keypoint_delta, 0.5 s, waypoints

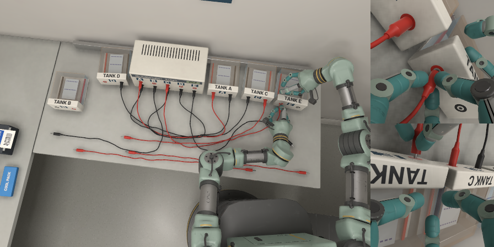R 430 1152 449, -57 82 -2, -73 -49 47, 25, tips 0 -19 146, 18 11 147, -18 11 147. L 418 1198 372, 19 38 91, 8 -93 37, 10, tips 0 12 146, 12 -7 146, -12 -7 146. Base. Camera 1242, 0 97 25, 100 0 0

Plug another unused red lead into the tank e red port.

R500508500509505494494496504t500483506i501500500m500500500 L496494487500515494501496500t500495497i493504496m507504495 B500500500
